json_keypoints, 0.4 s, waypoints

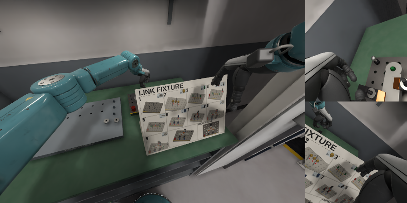R 405 -208 297, 0 0 -100, 100 0 0, 96, tips 15 -12 123, 21 106 124, 4 106 125. L 701 65 116, 0 0 -100, -93 38 0, 12, tips 18 -28 107, 18 -66 108, 6 -43 74. Base. Camera 154 2 496, 72 2 -69, 3 -100 0
{"right": {"points": [405.2, -208.3, 417.5, 347.3, -208.2, 297.5, 463.3, -208.2, 297.5], "thumb": [15.0, -12.0, 123.1], "index": [21.2, 105.6, 124.3], "middle": [4.1, 106.3, 125.3]}, "left": {"points": [701.4, 65.1, 236.0, 686.6, 71.2, 116.0, 716.3, 59.2, 116.0], "thumb": [17.9, -27.7, 106.7], "index": [17.9, -66.0, 108.1], "middle": [6.4, -43.5, 73.8]}, "base": [0.0, 0.0, 0.000]}

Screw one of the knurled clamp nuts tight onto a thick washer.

{"right": {"points": [405.4, -208.2, 417.4, 347.4, -208.2, 297.4, 463.4, -208.2, 297.4]}, "left": {"points": [701.5, 65.1, 238.0, 685.3, 71.7, 118.0, 717.6, 58.7, 118.0], "thumb": [17.9, -24.2, 111.7], "index": [16.9, -71.0, 114.6], "middle": [5.9, -44.0, 80.3]}}
